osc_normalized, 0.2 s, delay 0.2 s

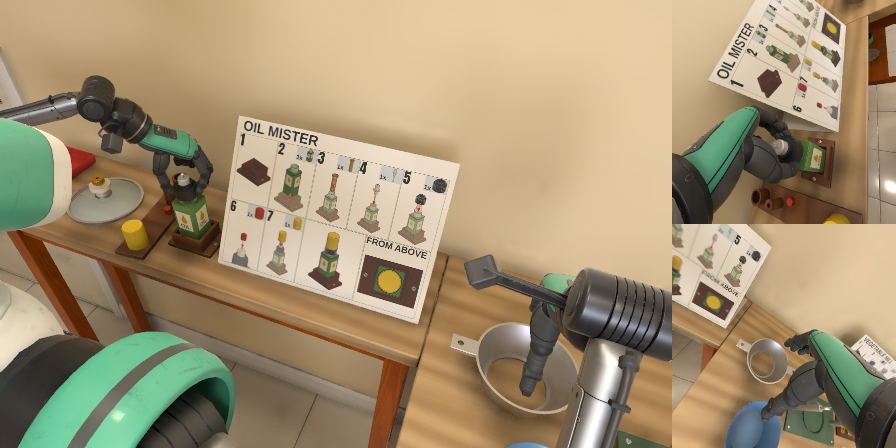R 352 -510 246, 0 0 -100, 100 0 0, 96, tips 15 -12 123, 21 106 124, 4 106 125, -13 107 122, -28 104 102. L 494 136 147, 1 0 -100, -68 73 -1, 37, tips 15 -17 124, 24 -69 125, 6 -69 125, -10 -43 56, -22 -42 51. Base. Camera -27 -414 705, 67 30 -68, 43 -90 3

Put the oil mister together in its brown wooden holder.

[0.000, 0.000, 0.000, 0.000, 0.000, 0.000, -1.00, 0.000, 0.000, 0.000, 0.000, 0.000, 0.000, 0.000, 0.000, 0.000, 0.000, 0.000, 0.000, 0.000, 0.000, 0.000, -0.009, -0.007, -0.004, -0.008, -0.002, -0.626, 0.55, 0.000, 0.000, 0.000, 0.000, 0.000, 0.000, 0.000, 0.000, 0.000, 0.000, 0.000, 0.000, 0.000, 0.000, 0.000, 0.000, 0.000, 0.000]
